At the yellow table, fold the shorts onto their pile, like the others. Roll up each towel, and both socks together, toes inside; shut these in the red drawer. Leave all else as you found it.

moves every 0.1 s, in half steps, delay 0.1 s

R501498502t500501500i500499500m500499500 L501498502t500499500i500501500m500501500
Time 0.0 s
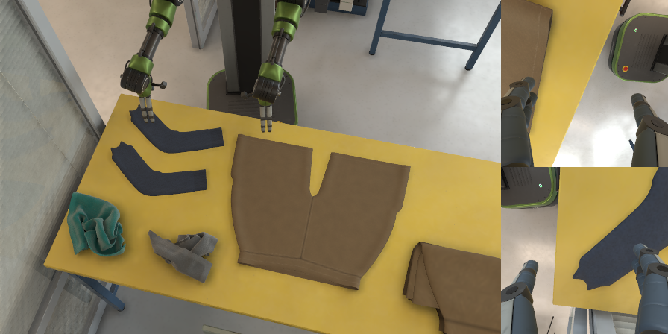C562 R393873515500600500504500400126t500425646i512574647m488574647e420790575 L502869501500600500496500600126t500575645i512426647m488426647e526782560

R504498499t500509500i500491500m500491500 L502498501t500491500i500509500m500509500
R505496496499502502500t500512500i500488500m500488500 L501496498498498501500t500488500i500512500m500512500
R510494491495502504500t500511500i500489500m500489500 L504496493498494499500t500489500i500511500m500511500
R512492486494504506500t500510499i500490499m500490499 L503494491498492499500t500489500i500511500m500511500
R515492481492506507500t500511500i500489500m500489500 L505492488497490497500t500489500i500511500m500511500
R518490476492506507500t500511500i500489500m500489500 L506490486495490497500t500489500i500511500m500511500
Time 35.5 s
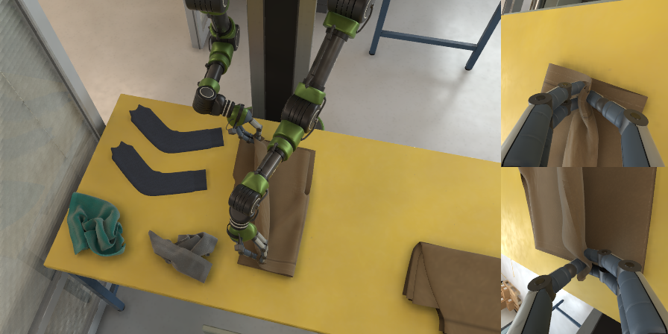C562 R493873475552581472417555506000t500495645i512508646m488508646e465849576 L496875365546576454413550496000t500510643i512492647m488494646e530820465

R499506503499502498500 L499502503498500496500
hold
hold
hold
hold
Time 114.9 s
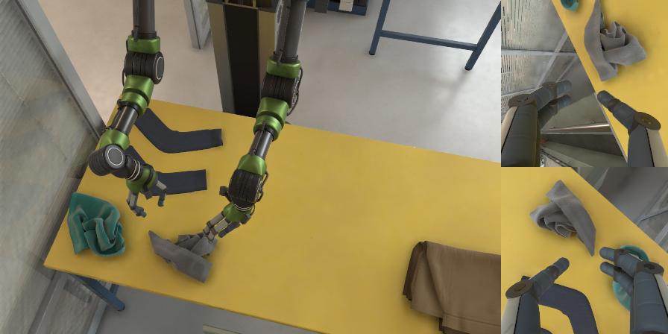C562 R413834391508594467413490451042t500470646i512529646m488529647e409785486 L464834368440571464560571538035t500527645i512474646m488474647e512787464

R465468482503510486500 L475478483499512498500
R480480491 L486486493
R492488498
hold
hold
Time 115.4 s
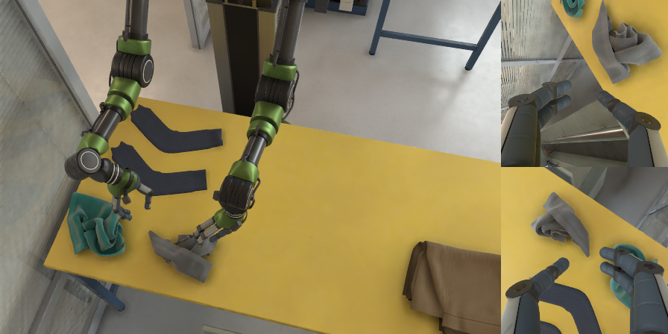C562 R406829386515594469410500457042t500470646i512529646m488529647e404780480 L459830364437571468563570532035t500527645i512474646m488474647e509783458

hold
hold
hold
L501498502
L503498501
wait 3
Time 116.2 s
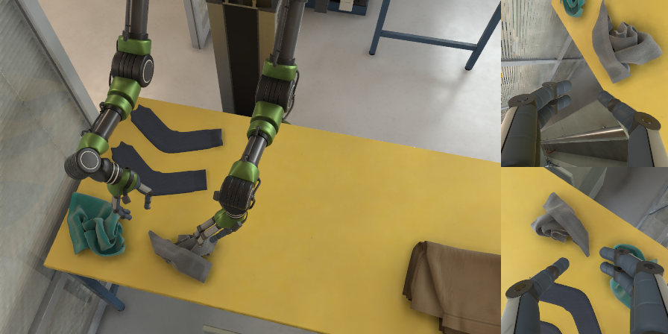C562 R406828386515594469410500457042t500470646i512529646m488529647e404780480 L459830363437571468563570532035t500527645i512474646m488474647e509783458

hold
R501504502e498500494 L499504503e498502494
R501516502e498512494 L499516503e498514494
R501530502e498526494 L501530502e498528494
R501546502e498538494 L501544502e499540496
R499558503e498544494 L501558502e499546496
R499560503e498546494 L501560502e499548496
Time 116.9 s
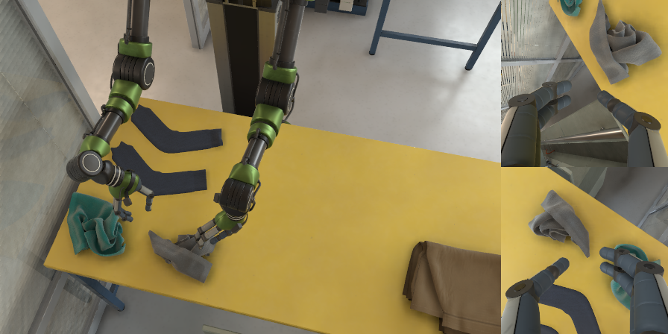C562 R406834386515594469410500457042t500470646i512529646m488529647e404786480 L459836363437571468563570532035t500527645i512474646m488474647e509789458

R499556503e498548494 L501558502e499548496
R501552502e498548494 L501552502e499550496
R501552502e498550494 L501550502e499550496
R502552503e498550494 L499552503e499552496
R501552502e498550494 L499552503e499550496
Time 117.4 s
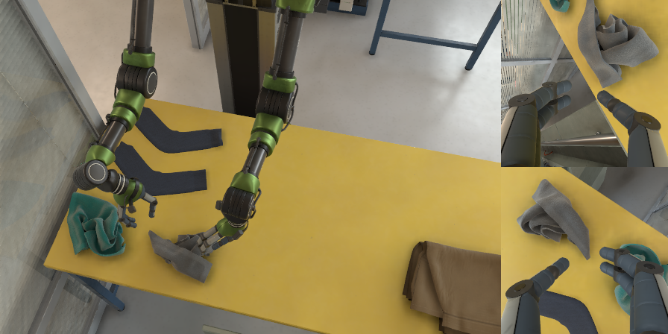C562 R406847386515594469410500457042t500470646i512529646m488529647e404797480 L459848363437571468563570532035t500527645i512474646m488474647e509800458

R501548502e498550494 L499550503e499550496
R501548502e498550494 L501548502e499550496
R499552503e499550496 L501552502e499550496
R501552504e499550496 L501550502e499550496
R501552504e499548496 L502552503e499550496
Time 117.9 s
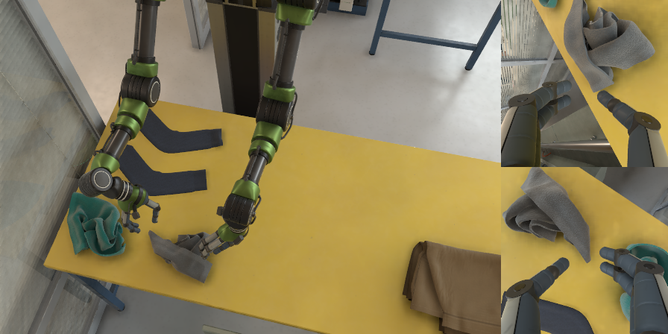C562 R406858386515594469410500457042t500470646i512529646m488529647e404808480 L459859363437571468563570532035t500527645i512474646m488474647e509811458

R501548502e498548494 L501548502e499548496
R501550502e498548494 L501550502e499550496
R501546502e498550494 L501546502e499550496
R501538502e498550494 L501540502e499550496
R501524502e498534494 L501526502e499536496
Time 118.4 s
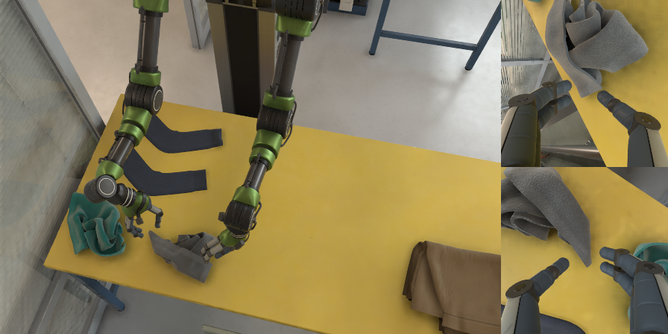C562 R406867386515594469410500457042t500470646i512529646m488529647e404817480 L459869363437571468563570532035t500527645i512474646m488474647e509820458

hold
hold
hold
R501502504 L501502504
R499504503 L499504503
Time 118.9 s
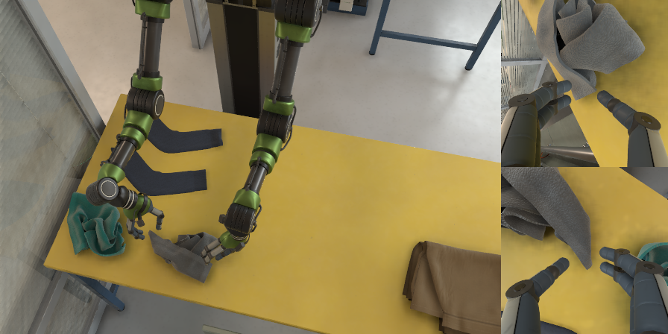C562 R406871386515594469410500457042t500470646i512529646m488529647e404822480 L459872363437571468563570532035t500527645i512474646m488474647e509825458

R501508502 L499508503
R501510502 L501510502
R502512503500502500500 L500514500
R502514503 L500514500
R502514503 L500512500
